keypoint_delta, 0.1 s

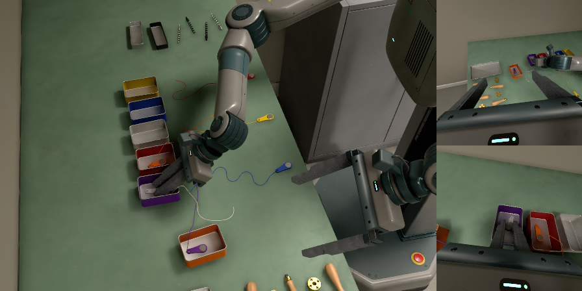R -162 1056 681, -69 71 -14, -20 0 98, 20. L 150 782 445, -74 67 8, -6 -18 98, 128. Camera 1896, -1 79 61, 100 1 0

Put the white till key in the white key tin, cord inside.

R480486495531528526539528488 L499500500
